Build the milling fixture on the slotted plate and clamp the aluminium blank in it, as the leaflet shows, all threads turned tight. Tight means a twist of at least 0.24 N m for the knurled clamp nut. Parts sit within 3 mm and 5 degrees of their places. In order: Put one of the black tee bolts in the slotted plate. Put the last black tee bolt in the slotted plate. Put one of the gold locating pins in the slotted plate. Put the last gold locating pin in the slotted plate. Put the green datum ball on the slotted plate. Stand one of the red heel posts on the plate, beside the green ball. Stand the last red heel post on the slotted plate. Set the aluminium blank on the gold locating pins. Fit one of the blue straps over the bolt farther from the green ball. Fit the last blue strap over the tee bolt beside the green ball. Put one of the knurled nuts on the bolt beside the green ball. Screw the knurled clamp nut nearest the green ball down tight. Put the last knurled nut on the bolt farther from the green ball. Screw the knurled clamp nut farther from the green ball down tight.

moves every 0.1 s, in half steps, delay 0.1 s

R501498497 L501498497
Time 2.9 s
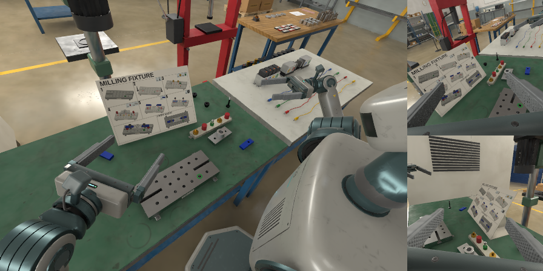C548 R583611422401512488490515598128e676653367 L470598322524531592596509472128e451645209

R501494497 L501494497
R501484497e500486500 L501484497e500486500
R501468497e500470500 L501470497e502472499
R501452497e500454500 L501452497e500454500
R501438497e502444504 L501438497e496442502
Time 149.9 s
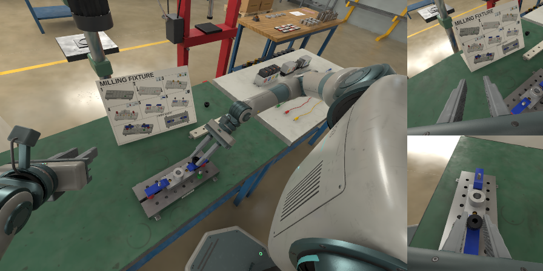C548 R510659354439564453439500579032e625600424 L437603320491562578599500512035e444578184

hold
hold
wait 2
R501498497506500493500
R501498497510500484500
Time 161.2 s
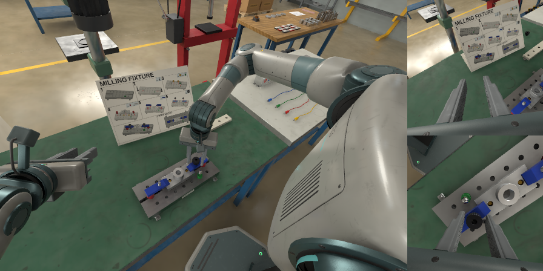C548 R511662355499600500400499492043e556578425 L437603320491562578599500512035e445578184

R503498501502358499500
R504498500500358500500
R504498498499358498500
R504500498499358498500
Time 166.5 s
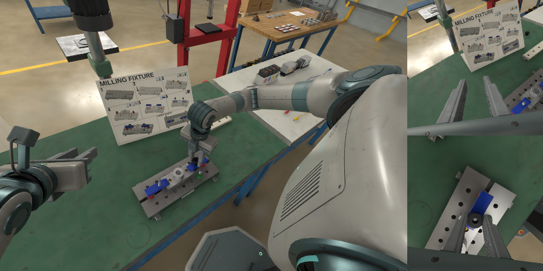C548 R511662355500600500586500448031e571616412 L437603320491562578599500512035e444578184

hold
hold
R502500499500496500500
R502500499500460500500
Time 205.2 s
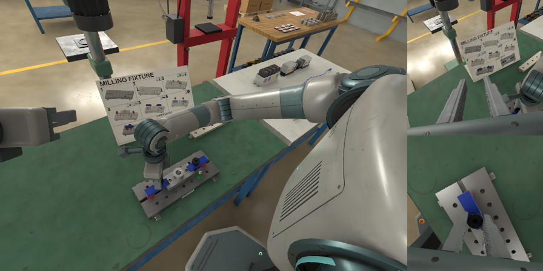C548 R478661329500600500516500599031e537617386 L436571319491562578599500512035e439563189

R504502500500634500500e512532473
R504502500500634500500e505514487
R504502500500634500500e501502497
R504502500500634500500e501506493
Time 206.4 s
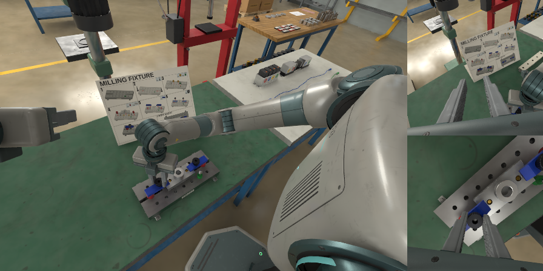C548 R478661329500600500598500480031e540624380 L436571319491562578599500512035e439563189

R503502501500500500512
hold
R503500501
hold
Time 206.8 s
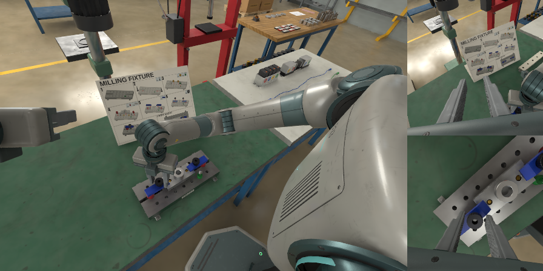C548 R478662329500600500598500480043e540624380 L436571319491562578599500512035e439563189

R503498501500490500500e492484512
R502498499500450500500e474436554
R502498499501408502500e453378590
R503498501500376500500e445354596
R506498504499364498500
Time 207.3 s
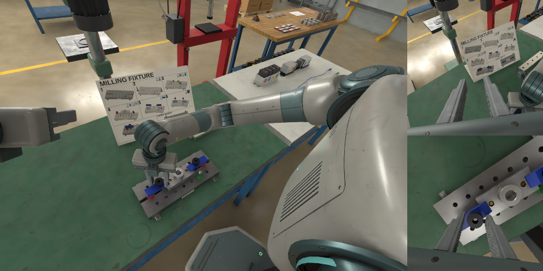C548 R478662329499600501599501511043e534610391 L436571319490561578599500512035e439563189

R506498504499360498500
R505496502499358498500
R504496500500358500500
R504498500500358500500
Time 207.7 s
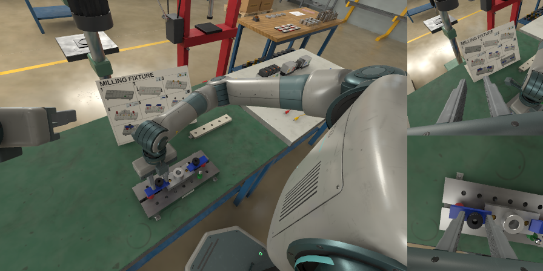C548 R478661329500600501562499578043e530597397 L436571319491562578599500512035e439563189

R503498501500358500500
R503498501499358498500
R503498501499358498500
R503498501499358498500
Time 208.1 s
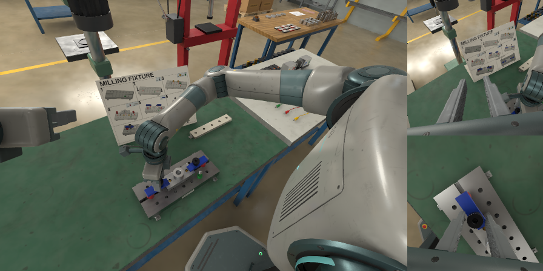C548 R479662330500600501487499599043e527589399 L436571319491562578599500512035e439563189

R503498501500358500500
R503498501500358500500e483450506
R504498498500358500500
R503498501500358500500
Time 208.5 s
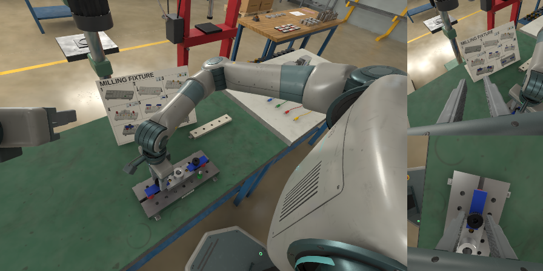C548 R478662330500600501420499559043e524581400 L436571319491562578599500512035e439563189

R503498501499358498500
R503498501499356498500
R502498499499356498500
R503498501500358500500
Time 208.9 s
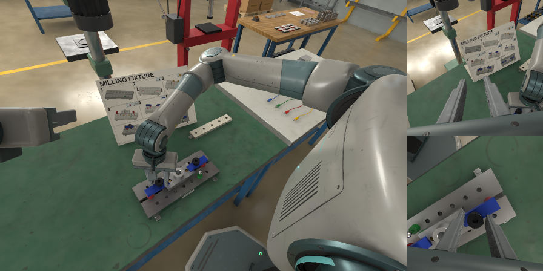C548 R479662330500600500401500483043e522575400 L436571319491562578599500512035e439563189

R504498500500358500500
R504498500500358500500
R503498501500358500500
R503498501500358500500
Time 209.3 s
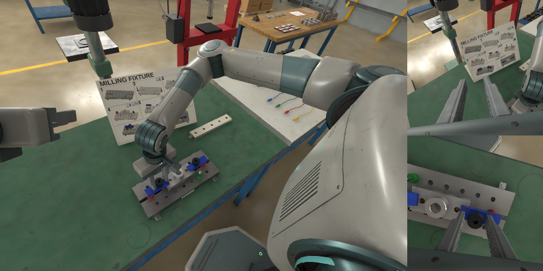C548 R479662329500600500444500417043e520570399 L436571319491562578599500512035e439563189

R503498501500358500500
R504498498500368500500
R503498501500406500500
R502498499500448500500
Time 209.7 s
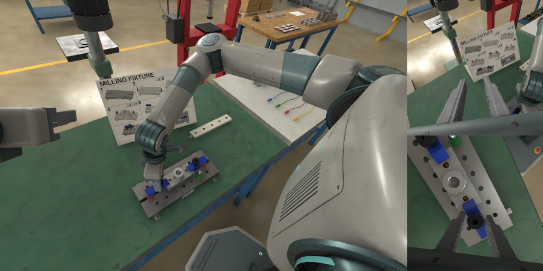C548 R478662329500600500518500402043e519565399 L436571319491562578599500512035e439563189

R503498501
hold
hold
R503498501500500500460
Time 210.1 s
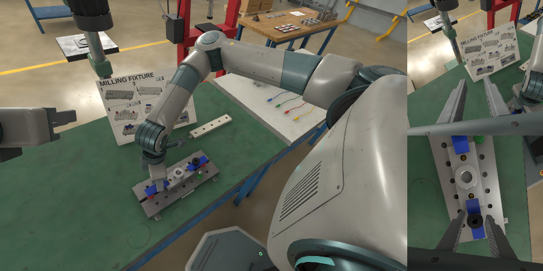C548 R478661329500600500532500405043e518565399 L436571319491562578599500512035e439563189

R503498501500500500460
R503498501500500500469
hold
R503498501500512500500
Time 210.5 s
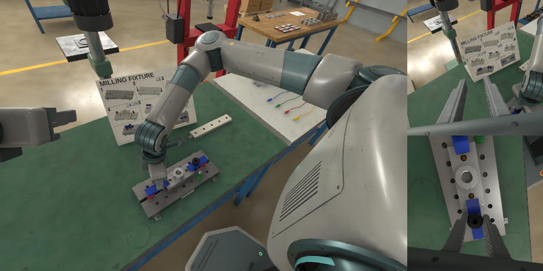C548 R478661329500600500532500405031e518565399 L436571319491562578599500512035e439563189

R503498501500550500500
R503498501500590500500e506516504
R503498501500620500500
R503498501501634502500
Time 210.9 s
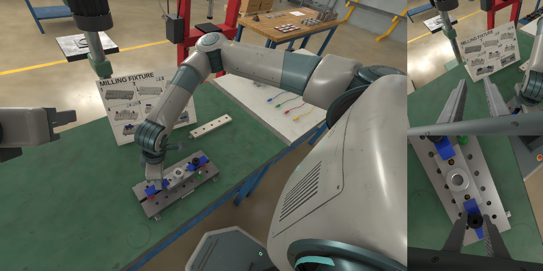C548 R478661329500600500493500400031e519567399 L436571319491561578599500512035e439563189

R503498501501638502500
R503498501501640502500
R503498501500640500500
R503498501500640500500
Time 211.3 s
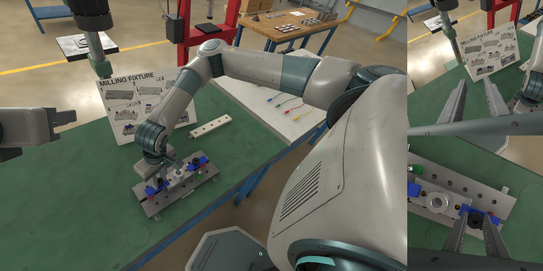C548 R478661329500600500425500434031e521572400 L436571319491562578599500512035e439563189

R503498501500640500500
R503498501501640502500e512532501
R503500501501640502500
R503500501501640502500
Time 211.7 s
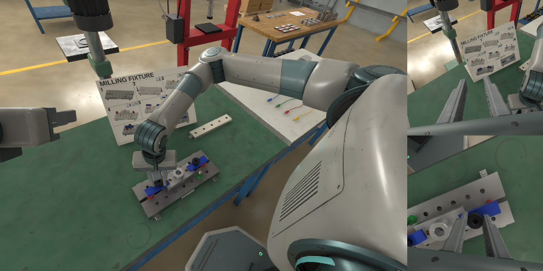C548 R478662329500600500400500507031e523578400 L436571319491562578599500512035e439563189

R503500501500642500500
R503498501500642500500
R503498501500640500500
R504498500501640502500
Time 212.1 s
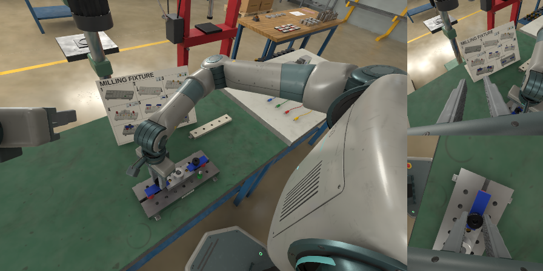C548 R478662329501600500435500576031e525585399 L436571319491562578599500512035e439563189

R504498500501640502500
R504498500501640502500
R503498501500640500500e514540491
R503500501500640500500
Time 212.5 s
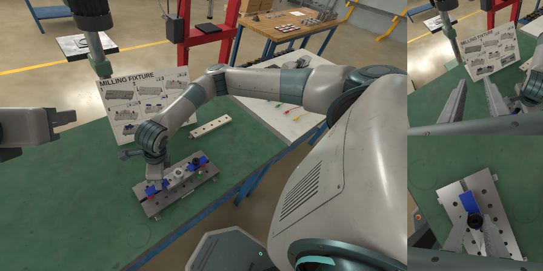C548 R478662329500600500509500600031e528592398 L436571319491562578599500512035e439563189

R503500501500640500500
R503500501500640500500
R503498501500640500500
R503498501500640500500
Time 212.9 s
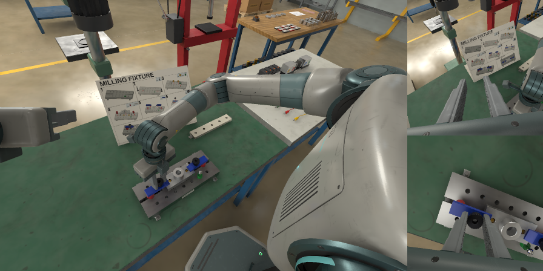C548 R478662329500600500577500564031e531600396 L436571319491562578599500512035e439563189

R504498500501640502500
R504498500501642502500
R504498500500642500500
R503498501500630500500
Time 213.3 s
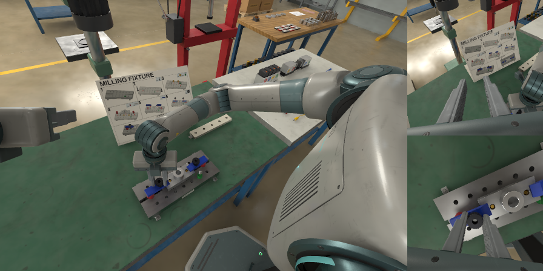C548 R478662329500600500599501489031e534609392 L436571319491562578599500512035e439563189

R503500501500592500500
R503500501500550500500
hold
hold
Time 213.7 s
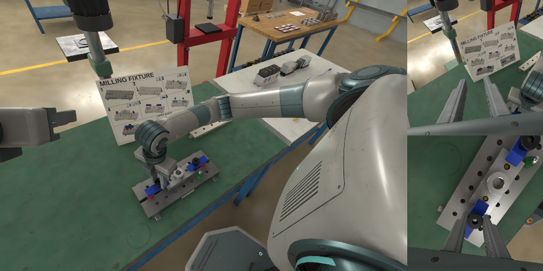C548 R478662329500600500587500451031e536613389 L436571319491561578599500512035e439563189

hold
R503498501500500500512
hold
hold
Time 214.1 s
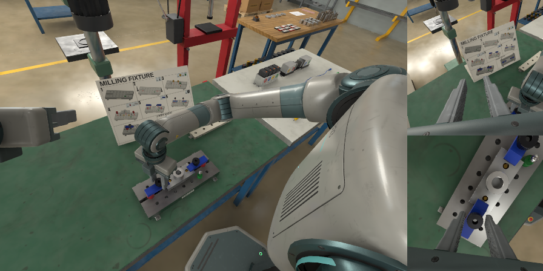C548 R478662330500600500587500451043e536613389 L436571319491562578599500512035e439563189

R504498500500472500500
R504498498500426500500
R503498501500386500500
R501498502500366500500
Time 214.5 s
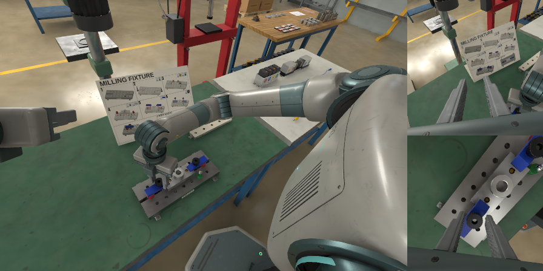C548 R478662329500600500598500481043e534610391 L436571319491561578599500512035e439563189

R503498501500358500500e477438531
R503498501500356500500
R503496501500356500500
R504498500500356500500
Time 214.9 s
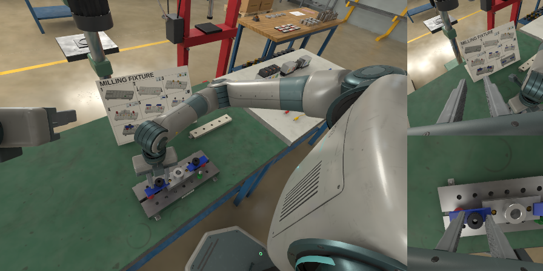C548 R478662329500600501582500557043e531600396 L436571319491562578599500512035e439563189

R504498500500354500500
R503498501500354500500
R503498501499354498500
R503498501499354498500
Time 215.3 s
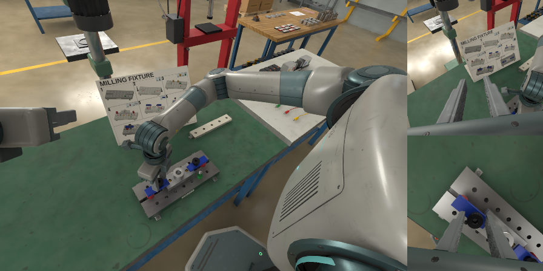C548 R478662329500600501514499599043e528592398 L436571319491562578599500512035e439563189

R503498501499354498500
R503498501498356501500
R502498499498356501500
R504498500500356500500
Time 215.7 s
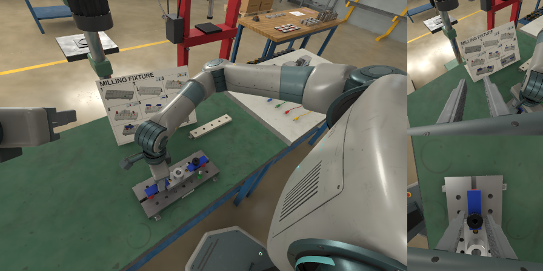C548 R478662329500600500437500578043e525585400 L436571319491561578599500512035e439563189

R503496501500354500500
R504498500500354500500
R502498499500354500500
R503498501500354500500
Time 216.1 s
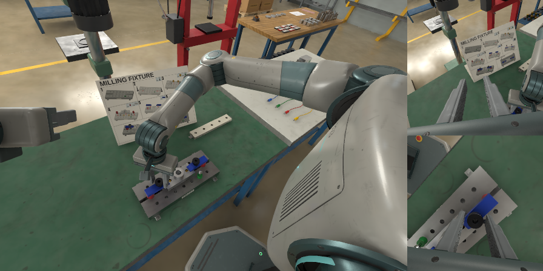C548 R478662330499600500400499506043e523578400 L436571319491561578599500512035e439563189

R503496501500354500500
R503498501500354500500e481456493
R504498500502354499500
R503498501502356499500
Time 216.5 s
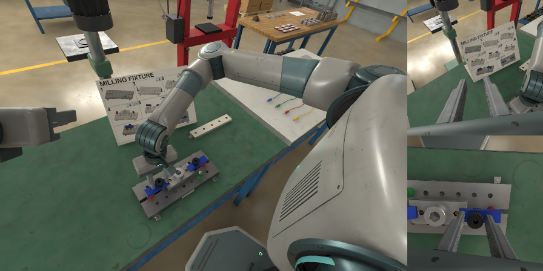C548 R478662330499600500428500431043e521571400 L436571319491562578599500512035e439563189

R503498501500356500500
R503498501500354500500
R504498500500354500500
R502498499500354500500
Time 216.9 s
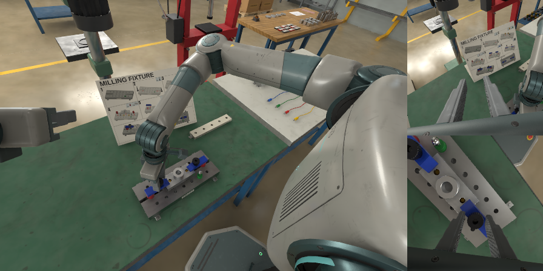C548 R478662330499600500501500400043e519566399 L436571319491562578599500512035e439563189

R503498501502384499500
R502498499500428500500
hold
hold
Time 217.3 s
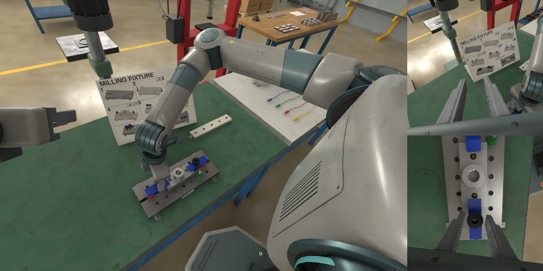C548 R478662329500600500550500413043e518563398 L436571319491561578599500512035e439563189

hold
R503498503500500500460
R503498501500500500460
R503498501500500500460
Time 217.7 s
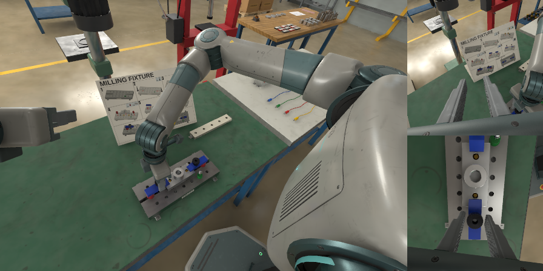C548 R478662329500600500551500414031e518563398 L436571319491562578599500512035e439563189

hold
hold
R503498501500528500500
R503498501500570500500
R503498501500610500500
